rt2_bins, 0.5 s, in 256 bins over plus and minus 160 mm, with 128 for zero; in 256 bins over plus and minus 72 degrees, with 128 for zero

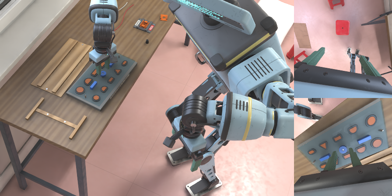R 448 -247 70, 0 0 -100, 93 36 0, 38. L 429 364 306, 0 0 -100, 0 -100 0, 110. Base. Camera 919 911 1456, -32 -53 -78, -89 44 7

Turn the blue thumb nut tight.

0 99 145 187 129 129 148 167 128 128 128 128 128 128 0 128 128 128
